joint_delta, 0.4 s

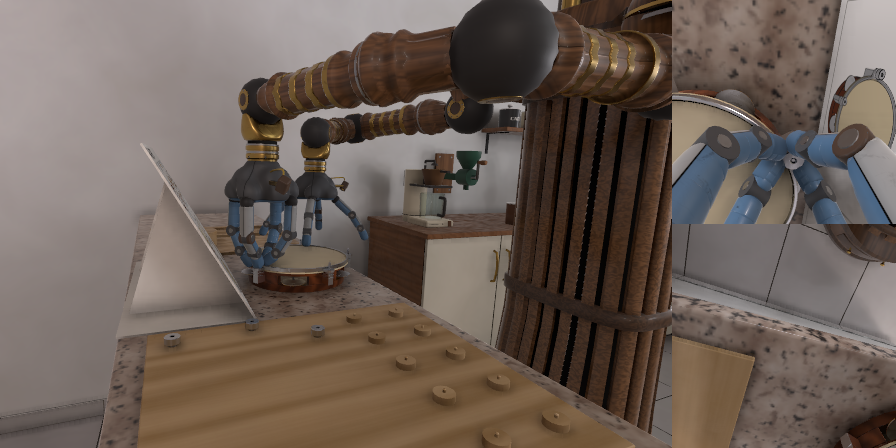R joints 77 87 -100 132 81 -82 -7, 498 -341 910, 2 3 -100, 45 89 4, 195, tips 0 -137 159, 138 0 162, 0 138 162, -138 0 162. L joints 14 87 -93 85 87 -87 -59, 700 -66 937, 0 0 -100, 64 77 0, 8, tips 0 16 178, 11 1 175, 1 -12 176, -26 0 182. Torso joints 294. Base. Camera 864 655 1121, -39 -91 -16, -92 39 3

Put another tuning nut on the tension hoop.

R486506494496499487512500t500499500i500500500m500492505r499500500 L499508493502508509067492t501494496i498499499m499504498r514499493 T499 B500500500
